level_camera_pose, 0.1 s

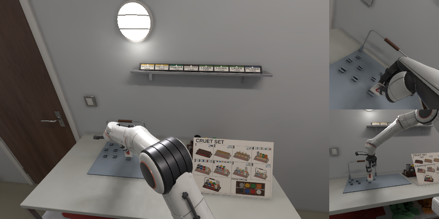R -243 669 675, 1 100 6, 6 -6 100, 0, tips 21 55 176, 33 74 178, 8 74 177, -15 61 79, -31 60 72. Base. Camera 784, 0 49 87, 100 0 0
R439667419501600506506494600000t500500500i500500500m500500500r500500500l500500500 B500500500

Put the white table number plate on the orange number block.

R447666420501600506506494600000t502517494i498491496m500492496r500501500l501500500
